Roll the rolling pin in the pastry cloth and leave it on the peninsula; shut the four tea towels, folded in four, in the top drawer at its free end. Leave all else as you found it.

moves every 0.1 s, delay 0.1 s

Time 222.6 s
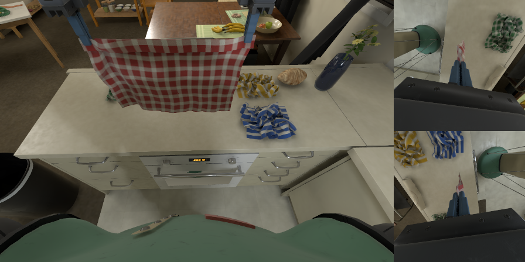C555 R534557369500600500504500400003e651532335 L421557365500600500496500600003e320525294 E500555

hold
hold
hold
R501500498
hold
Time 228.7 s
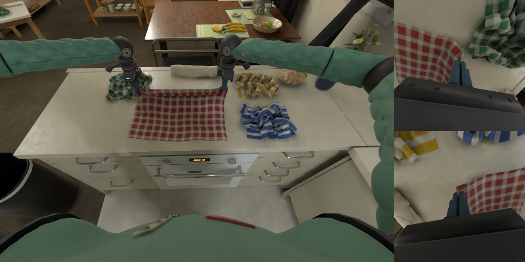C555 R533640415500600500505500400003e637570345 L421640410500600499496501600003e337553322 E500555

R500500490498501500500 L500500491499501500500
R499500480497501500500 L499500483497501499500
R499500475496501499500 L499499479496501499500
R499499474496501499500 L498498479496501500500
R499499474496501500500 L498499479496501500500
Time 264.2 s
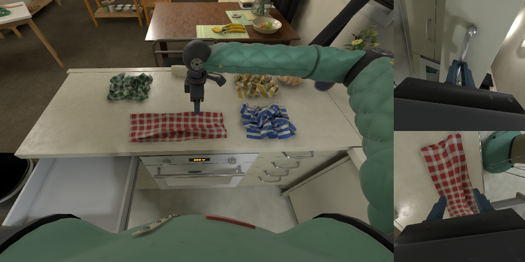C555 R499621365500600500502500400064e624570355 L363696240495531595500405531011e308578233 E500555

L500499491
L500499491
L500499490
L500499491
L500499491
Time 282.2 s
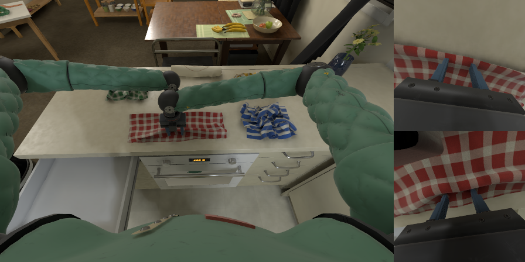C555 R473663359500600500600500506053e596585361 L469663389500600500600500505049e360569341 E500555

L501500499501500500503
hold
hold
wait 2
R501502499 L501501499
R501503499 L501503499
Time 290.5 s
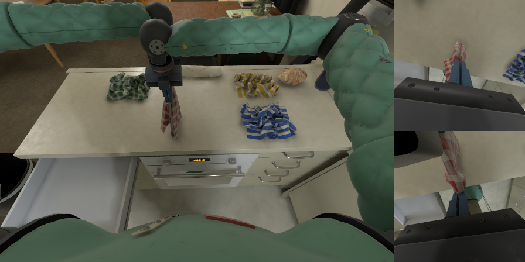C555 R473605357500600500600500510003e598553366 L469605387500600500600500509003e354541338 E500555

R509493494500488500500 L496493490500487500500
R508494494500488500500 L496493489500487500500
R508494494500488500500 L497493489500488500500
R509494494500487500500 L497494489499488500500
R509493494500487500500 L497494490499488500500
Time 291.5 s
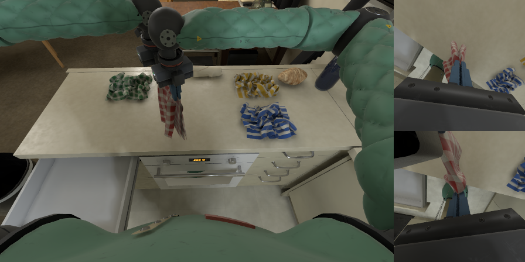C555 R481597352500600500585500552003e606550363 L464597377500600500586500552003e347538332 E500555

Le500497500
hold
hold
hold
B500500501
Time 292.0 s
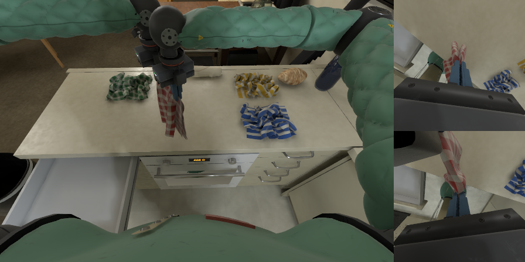C555 R482597352500600500583500555003e606549363 L464597376500600500583500556003e347537331 E500555

B500500507
B500500516
B500500526
B500500536
B500500545
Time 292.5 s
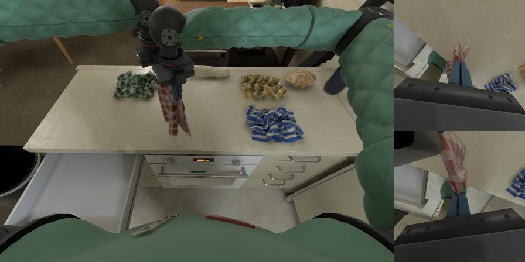C555 R482597352500600500583500555003e608549361 L463597376500600500583500556003e348537333 E500555

B500500553
B500500562
R501500499 B500500570
B499500576
B500500579
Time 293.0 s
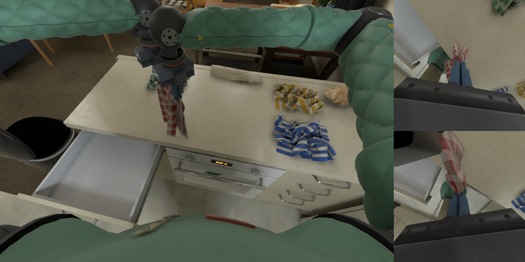C555 R482597352500600500583500555003e609550360 L463597377500600500583500556003e348537337 E500555

B500500580
B500500583
B500500583
B500500583
B500500580
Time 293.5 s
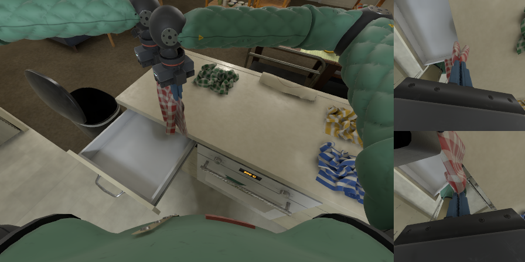C555 R482597352500600500583500555003e611549359 L464597376500600500583500556003e350537336 E500555

B500500576
B500500573
B500500566
R502500498 B500500558
B500500550
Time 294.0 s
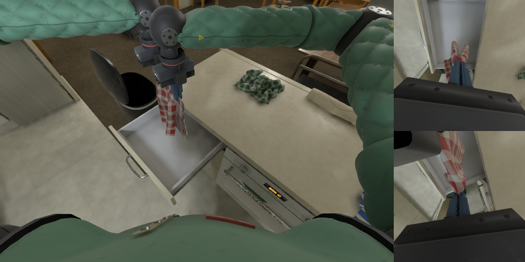C555 R482597352500600500583500555004e610549360 L464597376500600500583500556003e349537335 E500555

B500500540
B500500531
B500500521
B500500511
hold
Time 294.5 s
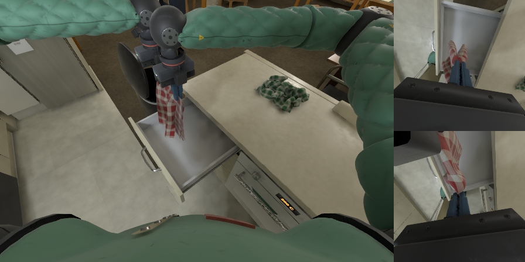C555 R482597352500600500583500555004e608549362 L464597376500600500583500556003e348537332 E500555

hold
hold
hold
hold
hold
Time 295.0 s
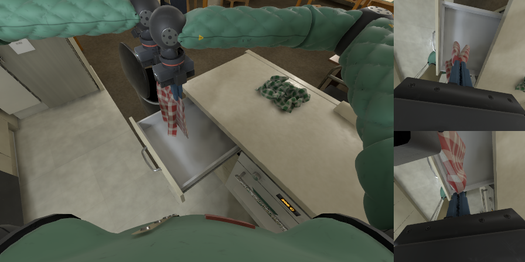C555 R482597352500600500583500555004e606549363 L464597376500600500583500556003e347537331 E500555

hold
hold
hold
hold
hold
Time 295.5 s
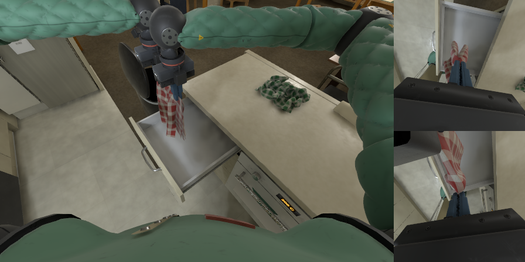C555 R482597352500600500583500555004e606549363 L464597376500600500583500556003e346537331 E500555

hold
hold
hold
hold
hold
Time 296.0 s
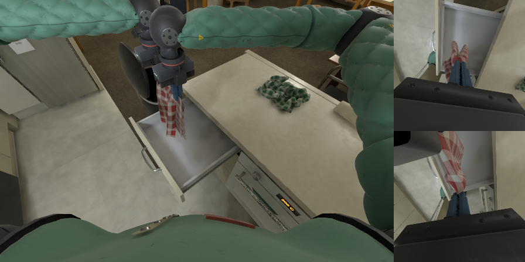C555 R482597352500600500583500555004e606549363 L464597376500600500583500556003e347537331 E500555

hold
hold
hold
hold
hold
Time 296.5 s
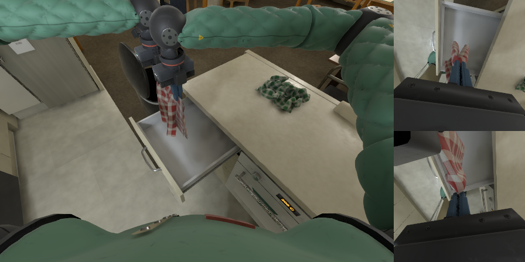C555 R482597352500600500583500555004e607549363 L464597376500600500583500556003e347537331 E500555

hold
hold
hold
hold
hold
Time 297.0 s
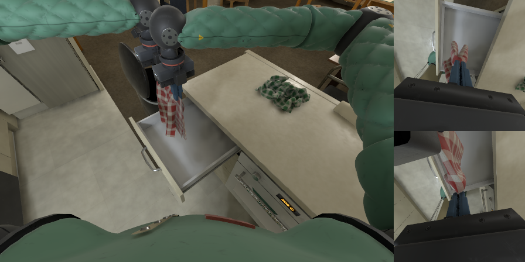C555 R482597352500600500583500555004e607549363 L464597376500600500583500556003e347537331 E500555

hold
hold
hold
hold
hold
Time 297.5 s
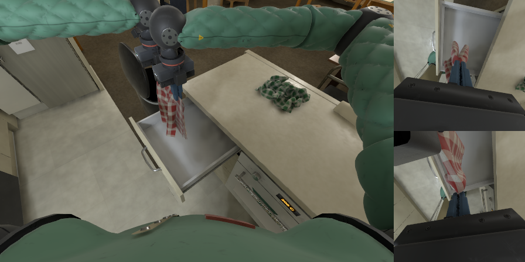C555 R482597352500600500583500555004e607549363 L464597376500600500583500556003e347537331 E500555

hold
hold
hold
R505502511 L505502511
R509504524 L509504524
R511506531 L511506530
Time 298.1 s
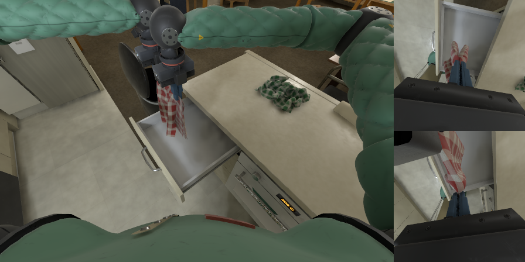C555 R483597354500600500583500556004e607550363 L464597378500600500583500556003e348537332 E500555

R511506531 L511506531
R510505530 L509505530e517501514
R509505529 L509504529
R509505529501499500500 L510504529501499500500
R510506529 L511506529
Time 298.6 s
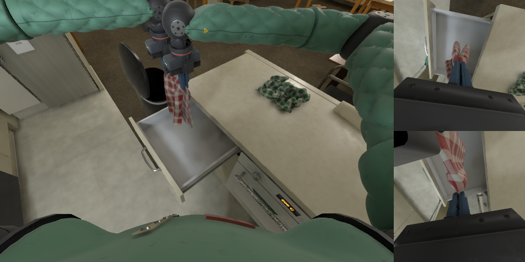C555 R487600370500600500583500555004e612551360 L468600394500600499583500556003e356538339 E500555

R511505530 L510506530
R510505530 L510505530e522502515
R510505530 L509504530e523501515
R510505530 L510504530e522503514
R510505530 L510505530e524505515
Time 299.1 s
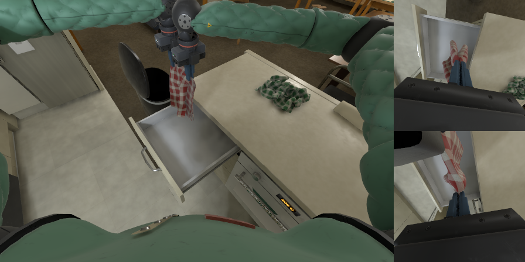C555 R492602386500600500583500556004e614553359 L473602410500600499583500556003e365539346 E500555

R509507528 L509507528
R507516518 L507516518
R505527507 L504527506
R503531501 L503531501
R503531500500499500500 L503531501e510515506
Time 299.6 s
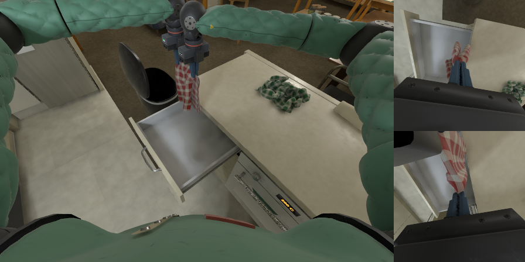C555 R495610398500600500583500556004e615556359 L477610422500600500583500556003e373544351 E500555

R503531501 L504532501e510514506
R504532502 L504531501
R506529503e502513498 L506529503
R507522505 L507523505
R509522504 L509521505
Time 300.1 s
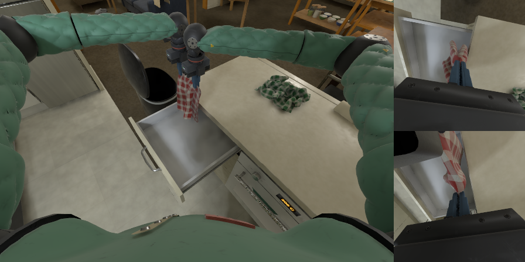C555 R497625399500600500582500557004e616564358 L479625424500600500583500556003e376551353 E500555

R509522504 L509521505
R509522505 L509522505
R508521505 L508521504
R505519503 L505519502
R502514501 L502515500e508507503
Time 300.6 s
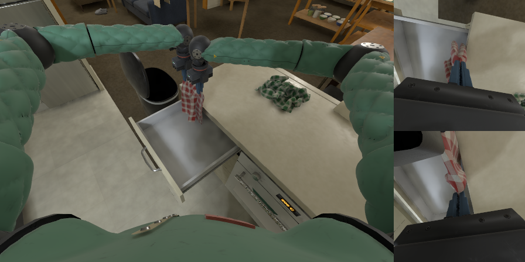C555 R501637403500600500582500557004e618569356 L483637427500600500583500556003e382558355 E500555

R500511499 L500511499
R500511498 L499510499
L500507499
R500502499
L500500499
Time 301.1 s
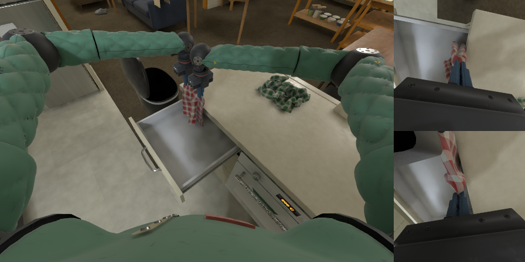C555 R502643403500600500582500557004e618572356 L483643427500600500583500556003e383560356 E500555

hold
hold
hold
R499501499 L499500499
R498501499
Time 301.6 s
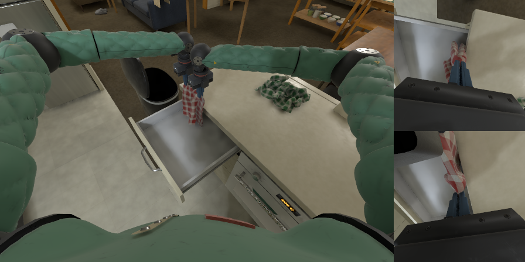C555 R502643403500600500582500557004e618572356 L483643427500600500583500556003e383560356 E500555

L499500499
hold
hold
hold
hold
